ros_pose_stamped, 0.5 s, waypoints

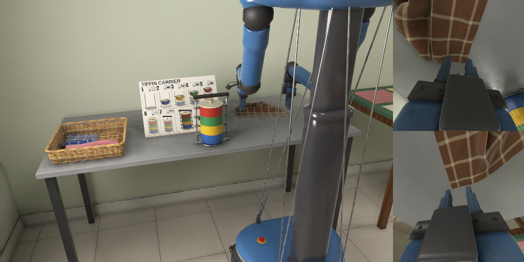R 491 -162 58, 0 0 -100, 97 -24 0, 36. L 559 99 56, 0 0 -100, -98 20 0, 36. Base. Camera -1111 694 715, 89 -17 -42, -20 -98 -4
right_pose: {position: {x: 0.4907, y: -0.1621, z: 0.0581}, orientation: {x: -0.788, y: -0.615, z: 0.001, w: 0.001}}
right_gripper: {position: 0.0357}
left_pose: {position: {x: 0.5585, y: 0.0992, z: 0.0565}, orientation: {x: 0.633, y: -0.774, z: 0.000, w: 0.003}}
left_gripper: {position: 0.0360}
base: {forward: 0.0000, left: 0.0000, turn_left: 0.000}

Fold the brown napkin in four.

right_pose: {position: {x: 0.4964, y: -0.1578, z: 0.0558}, orientation: {x: -0.788, y: -0.616, z: 0.001, w: 0.001}}
left_pose: {position: {x: 0.5592, y: 0.1032, z: 0.0561}, orientation: {x: 0.621, y: -0.784, z: 0.001, w: 0.001}}
